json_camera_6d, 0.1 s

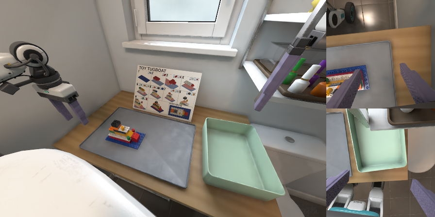R 281 14 221, 0 77 64, 85 34 -40, 128. L -375 46 472, 0 77 64, -96 -19 23, 80. Base. Head 31 40. Camera 512, 0 -77 -64
{"right": {"position": [0.281, 0.014, 0.221], "rotation": [0.522, -0.549, 0.653, 0.853, 0.336, -0.399], "gripper": 0.128}, "left": {"position": [-0.375, 0.046, 0.472], "rotation": [-0.295, 0.613, -0.733, -0.955, -0.191, 0.226], "gripper": 0.080}, "base": [0.000, 0.000, 0.000], "head": [0.549, 0.699]}

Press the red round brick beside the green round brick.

{"done": true}
